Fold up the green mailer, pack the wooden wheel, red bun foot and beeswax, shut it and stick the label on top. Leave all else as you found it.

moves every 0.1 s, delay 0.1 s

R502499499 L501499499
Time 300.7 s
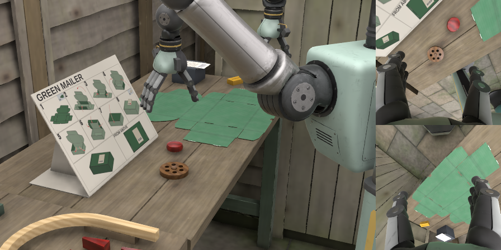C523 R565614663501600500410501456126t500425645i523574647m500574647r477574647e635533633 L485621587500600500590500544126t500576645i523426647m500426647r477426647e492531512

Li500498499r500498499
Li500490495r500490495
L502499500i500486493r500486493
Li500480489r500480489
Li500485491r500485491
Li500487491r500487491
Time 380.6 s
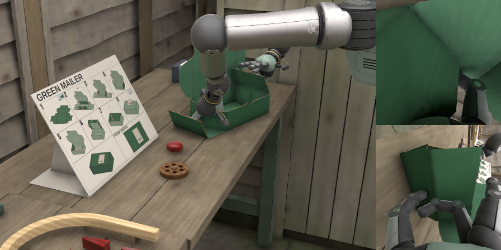C523 R557650706446550433464414464000t500466643i523597634m500479598r477598634e666580734 L510669665483580558415518450000t500512629i523415642m500496630r477423645e510568561

Rr500503497
hold
Rr500501499
hold
hold
R500500499496500504500
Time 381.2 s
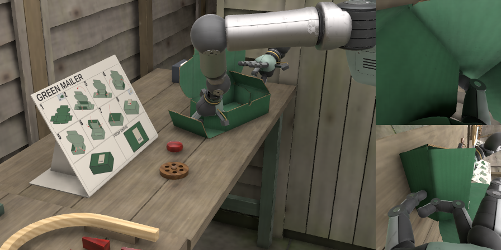C523 R557650706446550432464414465000t500466643i523601631m500479598r477601631e666580734 L510669665483580558415518450000t500512629i523415642m500496630r477423645e510568561

R502500500491501508500
R503501501490502510500
R502500501491502510500
R501500500494501506500
R499500499498500502500
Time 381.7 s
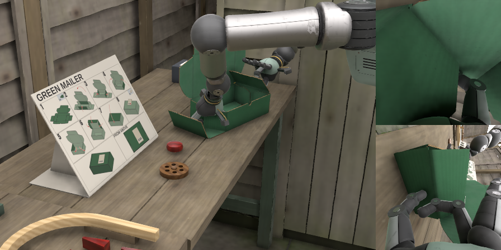C523 R558649707438532428476405479000t500466643i523601631m500479598r477601631e670587732 L510669665483580558415518450000t500512629i523415642m500496630r477423645e510568561

hold
hold
Ri500496503r500497503
Ri500489509r500489508
Ri500492506r500491507
Ri500488508r500487509
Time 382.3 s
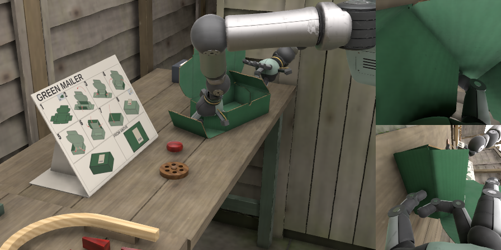C523 R558649707438531428477405479000t500466643i523593637m500479598r477593637e670588732 L510669665483580558415518450000t500512629i523415642m500496630r477423645e510568561

Ri500482510r500483510
Ri500482509r500482509
Ri500482508r500482508
Ri500481507r500481507
Ri500481505r500483505
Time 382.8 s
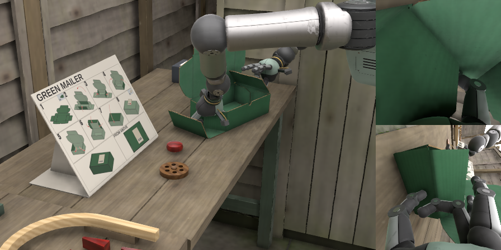C523 R558649707438531428477405479000t500466643i523571649m500479598r477569650e670588732 L510669665483580558415518450000t500512629i523415642m500496630r477423645e510568561

Ri500481504r500487503
Ri500485502r500492501
Ri500487501r500493501
Ri500489500r500493500
Ri500507497r500507497
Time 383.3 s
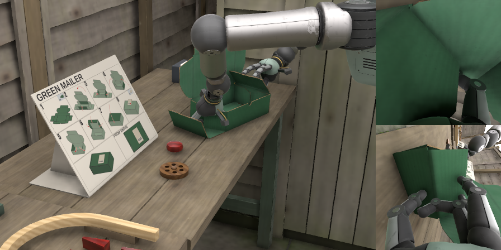C523 R558649707438531428477405479000t500466644i523546654m500479598r477552654e670588732 L510669665483580558415518450000t500512629i523415642m500496630r477423645e510568561

Ri500494499r500500499
Ri500490499r500491500
Ri500486499r500486501
Ri500490499r500488500
Ri500492498r500492499
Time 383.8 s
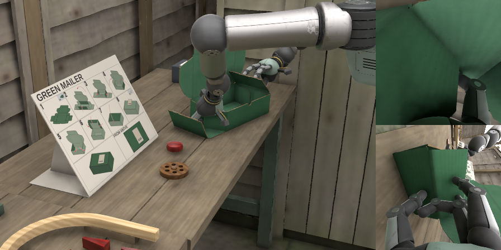C523 R558649707438531428477405479000t500466643i523535652m500479598r477543654e670588732 L510669665483580558415518450000t500512629i523415642m500496630r477423645e510568561

Ri500493498r500493499
Ri500494498r500493499
Ri500494497r500493498
Ri500495497r500494498
Ri500495497r500495498
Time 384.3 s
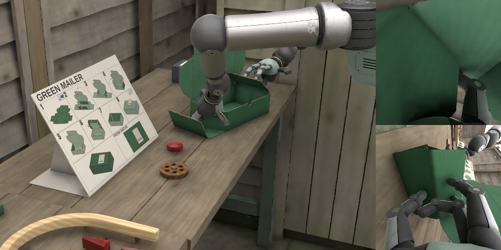C523 R558649707438531428477405479000t500466643i523525649m500479598r477532652e670588732 L510669665483580558415518450000t500512629i523415642m500496630r477423645e510568561

Rr500495498
Rr500494497
Rr500495497
Rr500495497
Rr500494497
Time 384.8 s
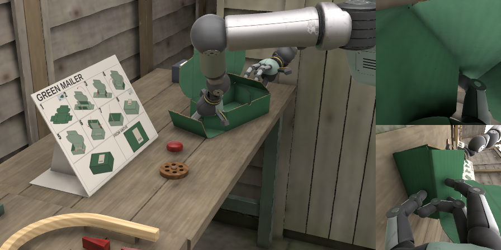C523 R558649707438531428477405479000t500466643i523521646m500479598r477524648e670588732 L510669665483580558415518450000t500512629i523415642m500496630r477423645e510568561

R499500498r500493497
Rr500493496
Rr500495498
Rr500498500
Rr500503503
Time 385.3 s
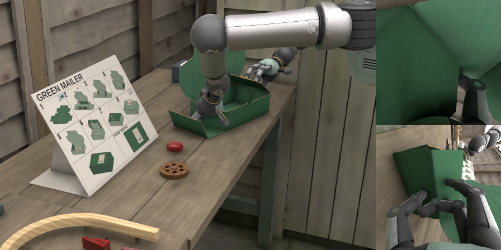C523 R558649707438531428477405479000t500466643i523521646m500479598r477517644e670588732 L510669665483580558415518450000t500512629i523415642m500496630r477423645e510568561

Rr500505503
Rr500507503
R497500497504500496500
R495499494512500490500r500501500
R493498492518500486500r500498499
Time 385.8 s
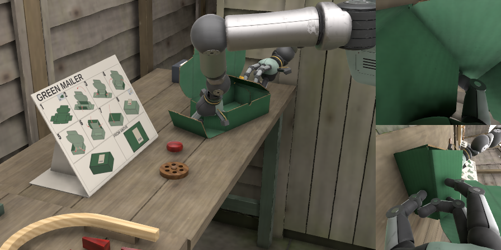C523 R557649706439537430473407475000t500466643i523521646m500479598r477523648e670587732 L510669665483580558415518450000t500512629i523415642m500496630r477423645e510568561

R493499492520501484500r500496498e485472506
R494501492519502483500r500495497e480473504
R494502492519502483500
R493505493519501484500
R494508493518501484500r500500501
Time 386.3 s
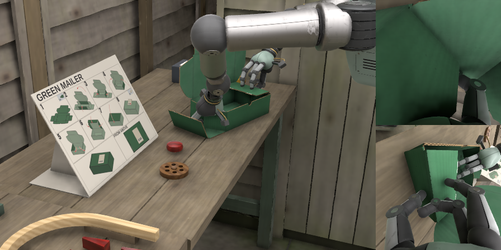C523 R555651703455575451448434446000t500465643i523521646m500479598r477518644e662573735 L510669665483580558415518450000t500512629i523415642m500496630r477423645e510568561

R495507494514501487500
hold
R498503498
hold
R499502499500500500500
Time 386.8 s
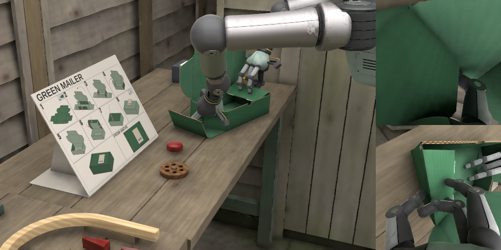C523 R554653702466587465439451437000t500465643i523521646m500479598r477519646e650568734 L510669665483580558415518450000t500512629i523415642m500496630r477423645e510568561

hold
hold
R500507499500500499500
R501512500501500498500
R500515500503500497500r500503501
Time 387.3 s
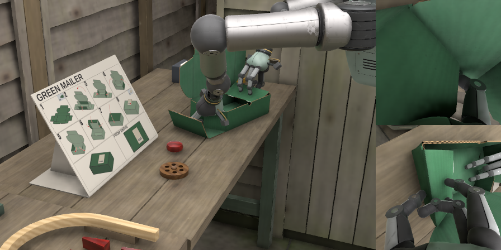C523 R554654703467588466439452437000t500465643i523521646m500478598r477519646e650568733 L510669665483580558415518450000t500512629i523415642m500496630r477423645e510568561

R500518500505500495500i500501501r500504502
R500521500506500493500m500499503r500506503
R500524499506500491500m500498504r500503502
R500524499507501491500m500499506r500499500
R499523499506500492500i500499499m500503510r500497499
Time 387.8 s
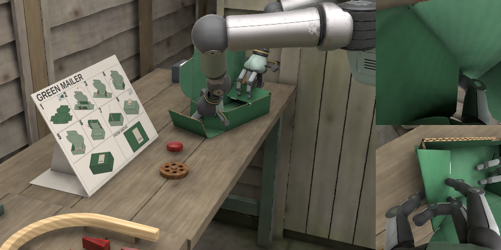C523 R554657702476594477435467432000t500464643i523522647m500476585r477525648e642566731 L510669665482580558415518450000t500512629i523415642m500496630r477423645e510569562

R501520500503500495500
R501515500
R502509500498500499500e498501500
R502504500499500498500m500504513r500498498
R502500500i500498501m500505512r500497498
